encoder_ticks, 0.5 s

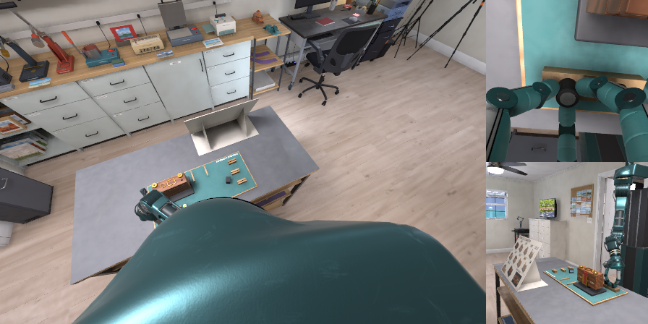R joints -38 10 88 22 -64 144, 385 286 53, 0 0 -100, -34 -94 0, 21, tips 0 -18 154, 17 10 154, -16 9 154. Torso joints 841. Base. Camera 92 -24 858, 46 -18 -87, -35 -94 0
1616,2159,3046,2303,1322,3686,21,0,-18,154,17,10,154,-16,9,154,841,0,0,2048

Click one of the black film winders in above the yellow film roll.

1616,2159,3083,2296,1287,3702,3,0,4,140,-11,-7,134,11,-6,134,841,0,0,2048
